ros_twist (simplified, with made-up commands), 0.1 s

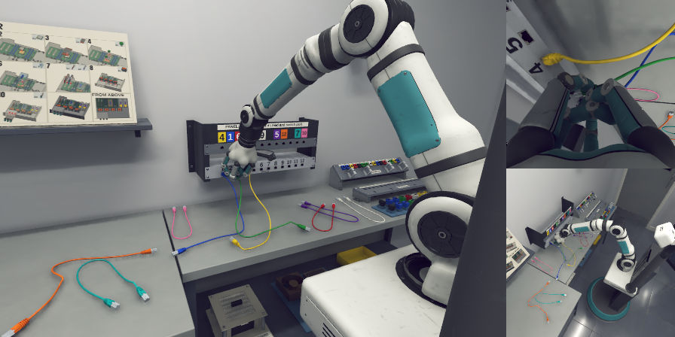R 714 119 1018, 45 7 -89, -21 98 -3, 7, tips 0 -5 140, -14 5 115, 5 10 138, -8 15 141, 20 7 90. Base. Camera -142 447 1308, 87 -40 -27, -41 -91 2

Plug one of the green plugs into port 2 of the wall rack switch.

twist: {linear: {x: 0.000, y: 0.000, z: 0.000}, angular: {x: 0.00, y: 0.00, z: 0.00}}
gripper: {position: 0.000}
thumb: {thumb_x: 0.000, thumb_y: 0.000, thumb_z: 0.000}
index: {index_x: 0.000, index_y: 0.000, index_z: 0.000}
middle: {middle_x: 0.000, middle_y: 0.000, middle_z: 0.000}
ring: {ring_x: 0.000, ring_y: 0.000, ring_z: 0.000}
little: {little_x: 0.000, little_y: 0.000, little_z: 0.000}
cmd_vel: {linear: {x: 0.000, y: 0.000}, angular: {z: 0.00}}
